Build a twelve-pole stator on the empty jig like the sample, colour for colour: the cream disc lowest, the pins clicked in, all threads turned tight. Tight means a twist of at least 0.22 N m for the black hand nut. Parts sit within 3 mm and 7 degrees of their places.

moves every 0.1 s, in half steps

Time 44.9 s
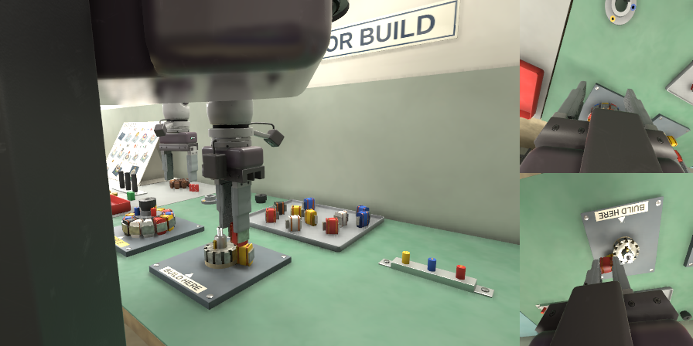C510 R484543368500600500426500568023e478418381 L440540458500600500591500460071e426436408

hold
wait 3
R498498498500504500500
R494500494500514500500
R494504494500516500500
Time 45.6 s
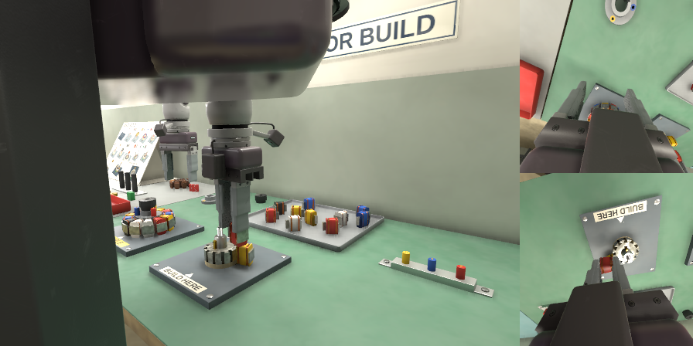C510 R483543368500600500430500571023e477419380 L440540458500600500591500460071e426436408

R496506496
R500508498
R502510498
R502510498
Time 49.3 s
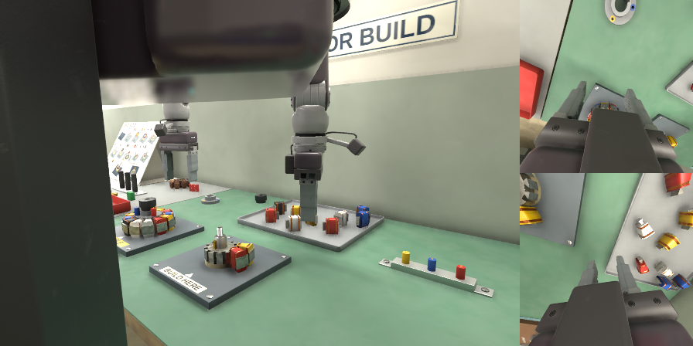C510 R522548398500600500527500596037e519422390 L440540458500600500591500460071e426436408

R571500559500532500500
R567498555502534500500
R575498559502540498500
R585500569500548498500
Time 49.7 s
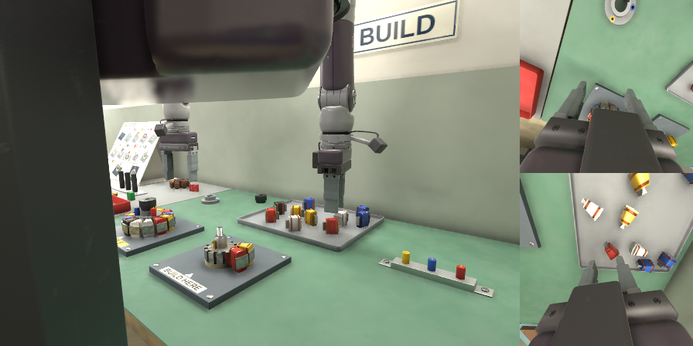C510 R535548409499600500547500588037e528425390 L440540458500600500591500460071e426436408

R583506567500546498500
R571512555500538498500
R550518537500524498500
R524520520502512498500
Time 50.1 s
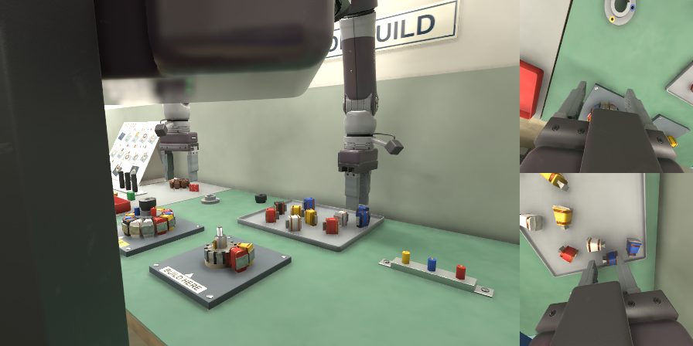C510 R553550423499600499573501569037e536434392 L440540458500600500591500460071e426436408

R508514506
Re508502520
hold
hold
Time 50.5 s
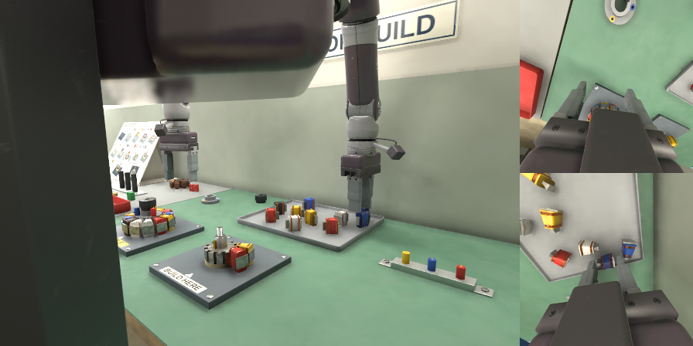C510 R554552424500600500574500567037e536436392 L440540458500600500591500460071e426436408

hold
hold
hold
hold
R496498498
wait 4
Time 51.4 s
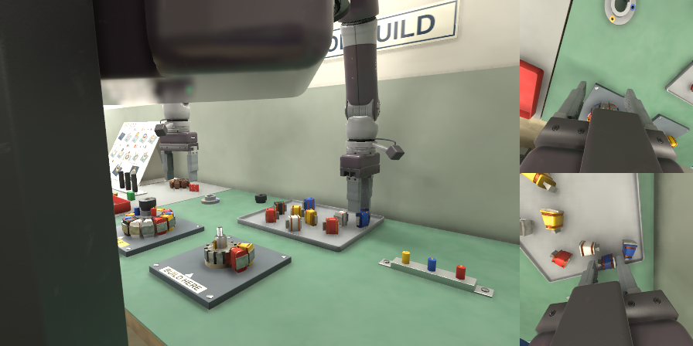C510 R554553424500600500574500568037e536436392 L440540458500600500591500460071e426436408

R498502500
R498508500
R498510500
R498510500
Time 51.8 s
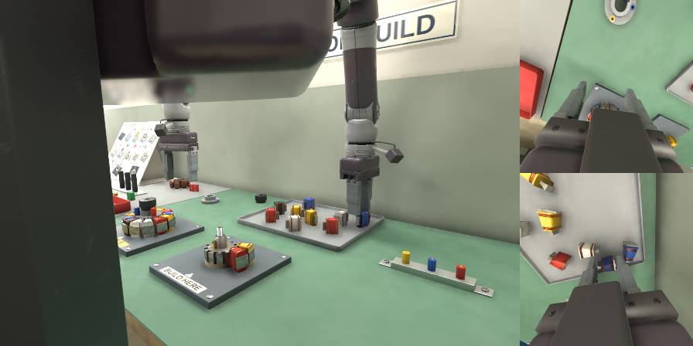C510 R553555424500600500574500568037e536438392 L440540458500600500591500460071e426436408

R496506500
hold
hold
R500498496500500500477
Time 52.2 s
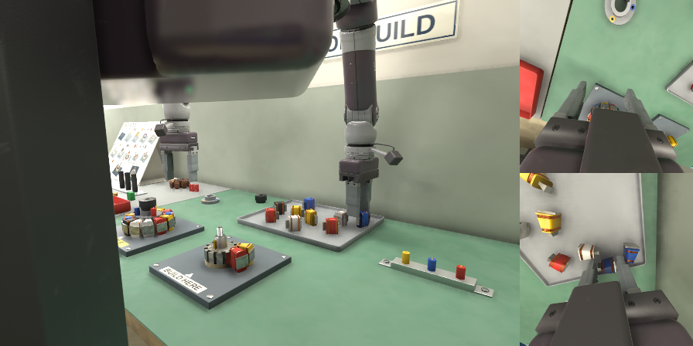C510 R553555424500600500574500568032e536439393 L440540458500600500591500460071e426436408

hold
R498498498
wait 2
R494482496500502500500
R488458492500506500500
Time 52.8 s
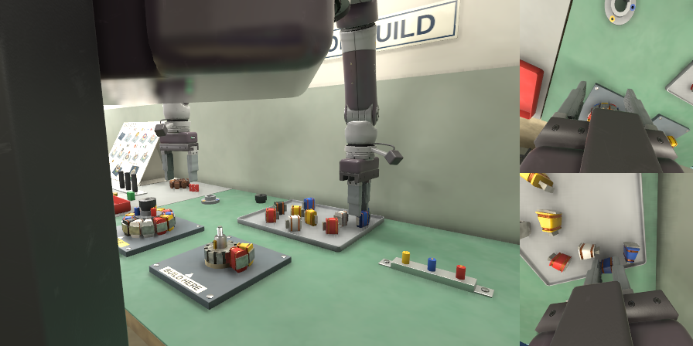C510 R553554424500600500574500567023e536438392 L440540458500600500591500460071e426436408

R472444482500520500500
R448446465500536500500
R423458449500550500500
R401474437498560502500
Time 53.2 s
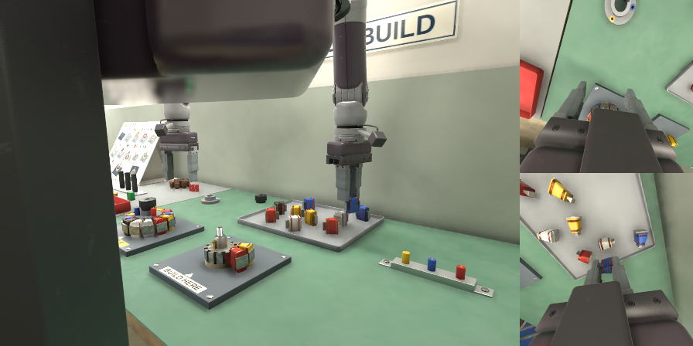C510 R543544417501600501588499547023e530424390 L440540458500600500592500460071e426436408

R389488429498558502500
R387494425498548502500
R387496425500520502500
R391498427500488500500
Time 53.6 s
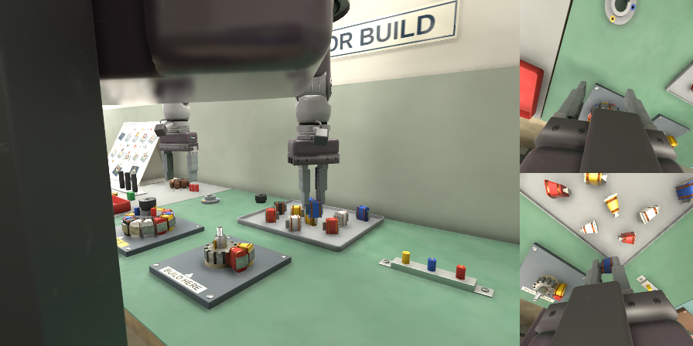C510 R519543403500600501598500518023e516418389 L440540458500600500591500460071e426436408

R393498429498478500500e416494499
R397498433
R403498437500500502500
R413500441500508502500
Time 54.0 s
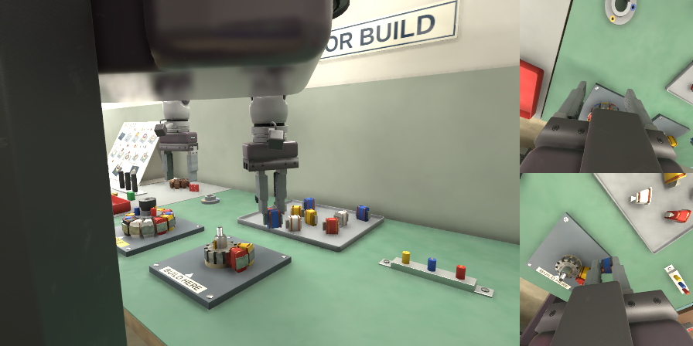C510 R498543388501600500597499526023e497417388 L440540458500600500591500460071e426436408

R433502453
R454506467500496502500
R476506482500492502500
R492502492
